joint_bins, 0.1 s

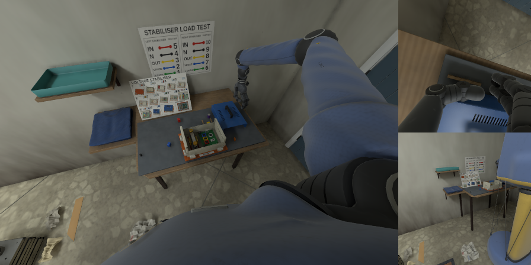R joints 93 42 -126 58 -68 19 -86, 869 -597 845, -11 -3 -99, -96 -25 12, 25, tips 0 21 139, 15 69 177, -15 68 177. Torso joints 780. Base. Head -17 53. Camera 130 -30 1587, 57 -17 -80, -29 -96 0

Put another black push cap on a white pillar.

134 130 129 132 123 128 128 42 128 128 128 128 128 128 128 128 128 128 128 128 128 128 128
